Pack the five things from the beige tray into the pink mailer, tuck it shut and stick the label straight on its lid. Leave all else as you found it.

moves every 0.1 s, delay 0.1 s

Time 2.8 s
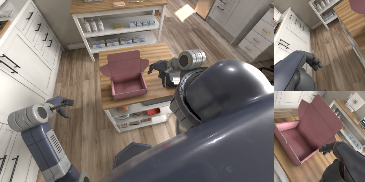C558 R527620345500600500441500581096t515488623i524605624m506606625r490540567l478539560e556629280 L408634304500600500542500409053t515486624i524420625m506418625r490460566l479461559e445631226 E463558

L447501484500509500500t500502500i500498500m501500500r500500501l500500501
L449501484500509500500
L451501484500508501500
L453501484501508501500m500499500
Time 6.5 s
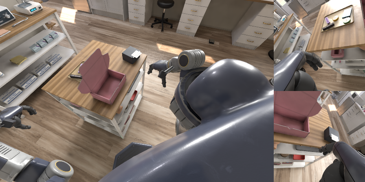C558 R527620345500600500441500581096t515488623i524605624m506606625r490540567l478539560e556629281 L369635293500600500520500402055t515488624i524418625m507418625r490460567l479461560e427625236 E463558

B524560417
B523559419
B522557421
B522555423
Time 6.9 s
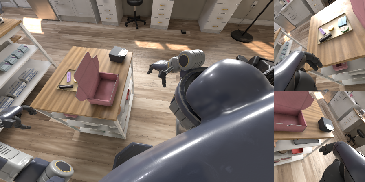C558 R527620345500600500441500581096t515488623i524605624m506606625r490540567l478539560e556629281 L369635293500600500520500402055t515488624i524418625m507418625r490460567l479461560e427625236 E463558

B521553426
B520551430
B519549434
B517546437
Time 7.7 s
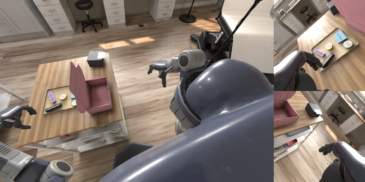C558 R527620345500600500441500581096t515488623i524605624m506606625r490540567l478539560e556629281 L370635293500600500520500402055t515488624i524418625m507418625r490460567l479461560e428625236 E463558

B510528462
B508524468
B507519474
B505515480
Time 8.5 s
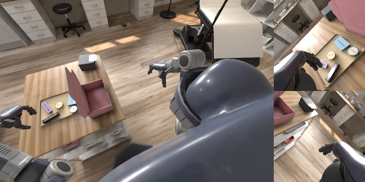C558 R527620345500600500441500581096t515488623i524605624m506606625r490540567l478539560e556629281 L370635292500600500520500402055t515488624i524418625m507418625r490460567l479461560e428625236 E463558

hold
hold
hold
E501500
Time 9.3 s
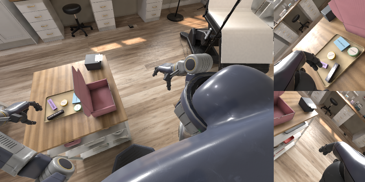C556 R543621339500600500453500588096t515488623i524605624m506606625r490540567l478539560e562630272 L379635310500600500506500400055t515488624i524418625m507418625r490460567l479461560e429625245 E472556

E617478
E612479
E589483
E554489
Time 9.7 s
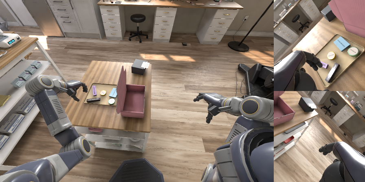C551 R587623306500600500499500600096t515488623i524605624m506606625r490540567l478539560e573632237 L428637355500600500460500409055t515488624i524418625m507418625r490460567l479461560e443627275 E499551

hold
hold
hold
hold
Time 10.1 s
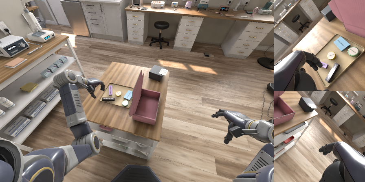C550 R594623298500600500508500600096t515488623i524605624m506606625r490540567l478539560e573632230 L440637361500600500452500412055t515488624i524418625m507418625r490460567l479461560e447627280 E504550

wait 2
R497500504500498500500t500505501i500492501m500495500 L503502503500499500500t500502500i500498500m500498500
R494501511500495500500t500512501i500485501m500488500 L508506508500498500500
R488502524500490500500t500512501i500487500m500488500 L515512518500496500500t500502500
R483503535500485500500t500513500i500489500m500488500 L522518527500494500500
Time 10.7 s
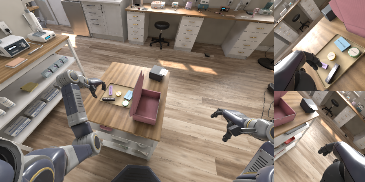C550 R592623301500600499502501600084t515497624i524593626m506598625r490540567l478539560e578631232 L442639364500600500454500411058t515489624i524416625m507416625r490460567l479461560e448627281 E504550

R479505542501482500500t500512500i500488500m500488500 L527521532501492500500
R478505545501481500500t500512500i500488500m500488500 L529522534501491500500
R477504545501481500500t500512500i500488500m500488500 L528523534501492500500
R477504545501481500500t500511500i500488500m500488500e527482530 L526524532501492501500
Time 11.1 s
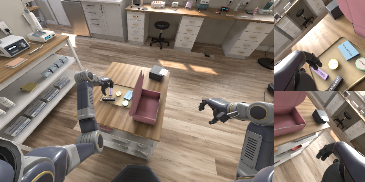C550 R584625318500600499479501598057t515510624i524580625m506584625r490540567l478539560e587627238 L452648376500600499463499407059t515490624i524416625m507416625r490460567l479461560e451626283 E504550

R478504542501482500500t500510500i500490500m500488500e523482531 L522525525501493501500
R481503537501484500500t500509500m500493500 L516524518501495500500
R487502525502489500500t500503500m500495500 L508519509
R492500513502494500500t500503500m500497500 L502513502
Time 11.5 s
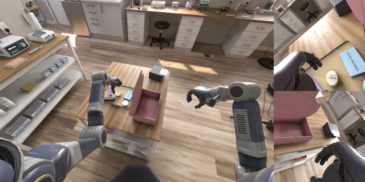C550 R575627337500600499452501588029t515524624i524567625m506569625r490540567l478539560e597618254 L462660388500600499472499404059t515490624i524416625m507416625r490460567l479461560e454622288 E504550

R496499504t500502499i500498499m500498499
Rt501510498i499495499m500495498r500501498l501500498 L499501498
R500500499500500500500t500502500i500499500m500499500r500500499l501500500
Rt500506499i500498500m500497500r500500498l500500499
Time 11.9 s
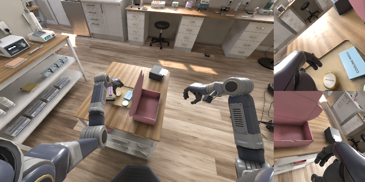C550 R573628340500600500449500586019t516530623i523564625m506565624r490540565l479539559e598618255 L463662388500600500472500404059t515490624i524416625m507416625r490460567l479461560e454623287 E504550

Rt499497501i501503501m500502501r500500501l500500501
L499503499
L499508499
L500516498
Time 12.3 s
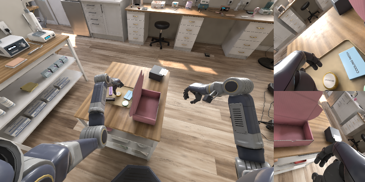C550 R573628340500600500449500586022t515529624i524566626m506566625r490540566l479539559e598618255 L463663388500600500472500404059t515490624i524416625m507416625r490460567l479461560e454623287 E504550

L500520499
L500519499
L500514499
L500509498
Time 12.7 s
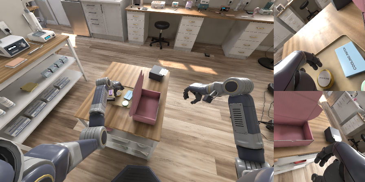C550 R573628340500600500449500586024t515527624i524566626m506567625r490540566l479539560e598618255 L463671388500600500472500404059t515490624i524416625m507416625r490460567l479461560e454623286 E504550

L499504499
L499501499
hold
L500500499t500496500i500504500m500504500
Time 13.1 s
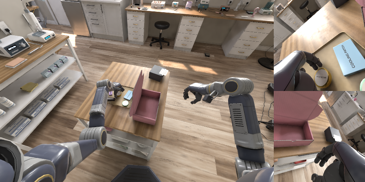C550 R573628340500600500449500586024t515527624i524566626m506567625r490540566l479539560e598618255 L463673388500600500472500404059t515490624i524416625m507416625r490460567l479461560e454623286 E504550

Lt500495500i500505500m500505500
Lt500495500i500505500m500505500
Lt500496500i500505500m500505500
Lt500496500i500505500m500505500
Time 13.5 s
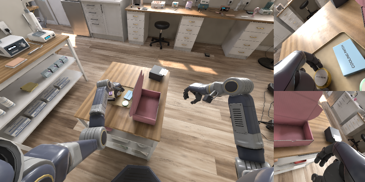C550 R573628340500600500449500586024t515527624i524566626m506567625r490540566l479539560e598618255 L463673388500600500472500404048t515485624i524422625m507422625r490460567l479461560e454623286 E504550

Lt500496500i500505500m500505500
Lt500501500i500502500m500505500
Lt500497500m500501500r500500499l500500499
Lt501490499i499503500m500503499r500500497l500500498
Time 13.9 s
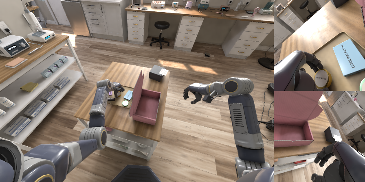C550 R573628340500600500449500586024t515527624i524566626m506567625r490540566l479539560e598618255 L463673388500600500472500404044t515485625i524425625m507426626r490460567l479461560e454623286 E504550

Lt501484497i499506499m499505498l500500497
Li499507499r500500497l501500497
Lt501485497i499509498m500508498r500500497
Lr500500497l501499498
Lt500485498r500500497l500500498
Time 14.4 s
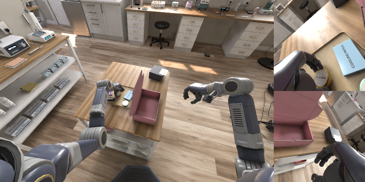C550 R573628340500600500449500586024t515527624i524566626m506567625r490540566l479539560e598618255 L463673388500600500472500404041t515482624i523425625m506426625r490460562l479460556e454623286 E504550

Lr500500497l500500498
hold
Li500508499r500499497l500499498
L499499499
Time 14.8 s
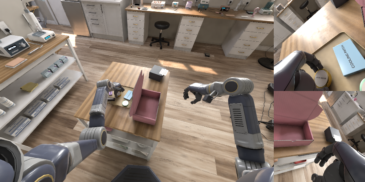C550 R573628340500600500449500586024t515527624i524566626m506567625r490540566l479539560e598618255 L463673388500600500472500404041t515482625i524426625m506426625r491460558l479460553e454623286 E504550

L499498498
Lr499499499l500499498
hold
hold
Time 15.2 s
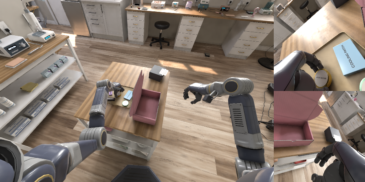C550 R573628340500600500449500586024t515527624i524566626m506567625r490540566l479539560e598618255 L463673388500600500472500404041t515482625i524426625m507426625r490459557l478458551e454623286 E504550

L499494498r500498499
L499489495
L501484484
L503483471500501500500t502484497i498508499m500508498
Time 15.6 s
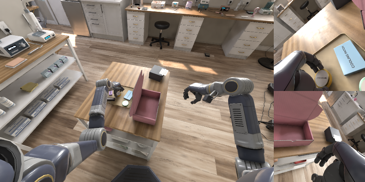C550 R573628340500600500449500586024t515527624i524566626m506567625r490540566l479539560e598618255 L463670386500600500472500404040t514482625i524427625m507426625r490457556l478458551e454624285 E504550

L505486455
L506491443500501500500
L506494438500502500500
L506494438
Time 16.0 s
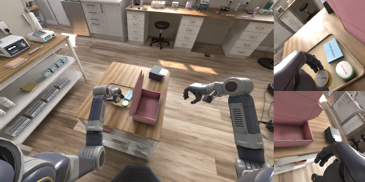C550 R573628340500600500449500586024t515527624i524566626m506567625r490540566l479539560e598618255 L465665366500600501471501404040t515482625i524426626m507427625r490457556l478458551e453631269 E504550

L507495439499502500500
L507495439
L507495438499502499500
L507495437
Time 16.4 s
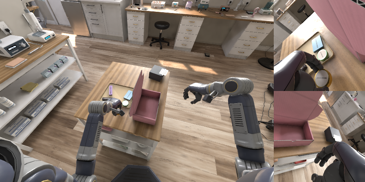C550 R573628340500600500449500586024t515527624i524566626m506567625r490540566l479539560e598618255 L468662336500600501468501405040t515482625i524426626m507427625r490457556l478458551e446635239 E504550

L508494438499502500500
L512494441
L521494448499502500500
L532493456
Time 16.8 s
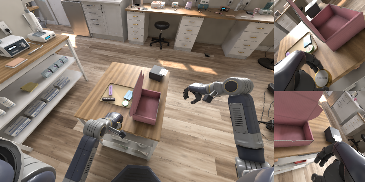C550 R574628340500600500449500586024t515527624i524566626m506567625r490540566l479539560e598618256 L474660312500600500466500406040t515482625i524426626m507427625r490457556l478458551e438629218 E504550

L542491469500496500500
L549489482499491500500
L553486497499485499500
L551486509500480500500
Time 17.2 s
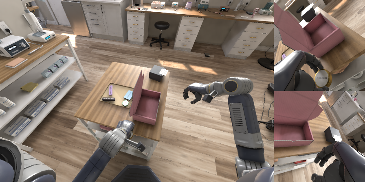C550 R574628340500600500449500586024t515527624i524566626m506567625r490540566l479539560e598618256 L495655303500600500478500402040t515482625i524426626m507427625r490457556l478458551e437632226 E504550

L542488525500480500500
L531491539500482500500
L521495549500484499500
L515497555500486499500
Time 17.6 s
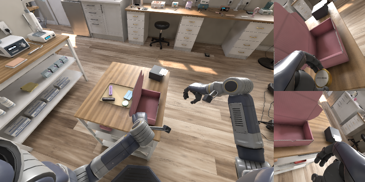C550 R573628340500600500449500586024t515527624i524566626m506567625r490540566l479539560e597618255 L510651319499600500506500400040t515482625i524426626m507427625r490457556l478458551e450635256 E504550

L512499558500487499500
L512499558500487499500
R499499499 L513499559501487499500
L513499559501487500500
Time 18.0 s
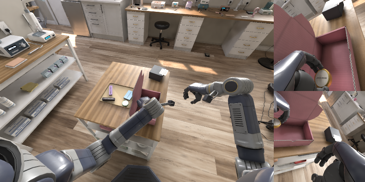C550 R573628340500600500449500586024t515527624i524566626m506567625r490540566l479539560e598618255 L515651341500600500524500403040t515482625i524426626m507427625r490457556l478458551e458630272 E504550

L511502553500488500500
L509505543501491499500
L505507527501494499500
L502507512
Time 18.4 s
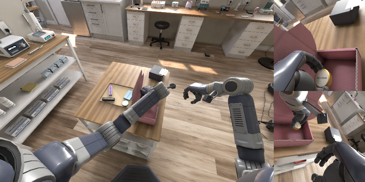C550 R573628340500600500449500586024t515527624i524566626m506567625r490540566l479539560e597618255 L520653363499600499540500408040t515482625i524426626m507427625r490457556l478458551e471617289 E504550

L500505503
hold
hold
Lt500484497i499509498
